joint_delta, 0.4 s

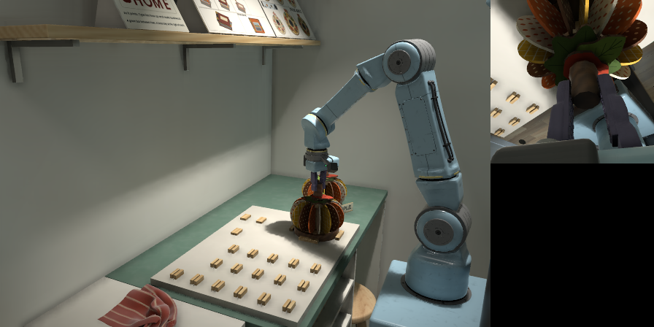R joints 7 12 -12 120 -12 56 -6, 427 -117 174, 0 0 -100, -49 -87 0, 23. Torso joints 454. Base. Camera 47 1084 581, 45 -86 -26, -89 -46 0

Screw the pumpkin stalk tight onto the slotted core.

R438516417487530505949490 B500500500
